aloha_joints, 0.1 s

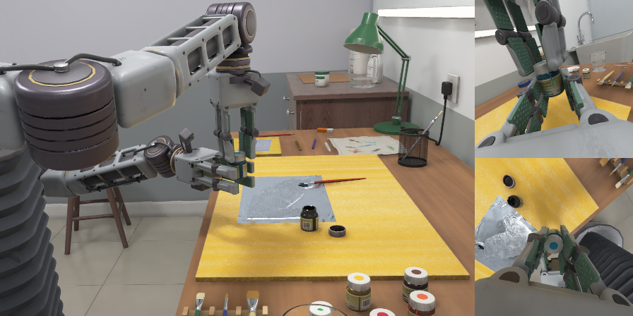R joints 80 31 -71 86 -100 103 131, 621 -118 195, 0 0 -100, -98 -20 0, 30. L joints 16 8 -32 97 -107 29 -54, 622 -118 138, 54 -84 0, -84 -54 0, 34. Torso joints 254. Camera 422 -982 439, 22 93 -28, 97 -24 -4
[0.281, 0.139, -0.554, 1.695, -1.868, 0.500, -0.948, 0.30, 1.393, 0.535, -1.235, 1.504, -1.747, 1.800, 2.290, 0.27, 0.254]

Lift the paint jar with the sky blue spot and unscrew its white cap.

[0.281, 0.140, -0.555, 1.695, -1.868, 0.500, -0.947, 0.20, 1.400, 0.536, -1.243, 1.503, -1.740, 1.796, 2.096, 0.18, 0.254]
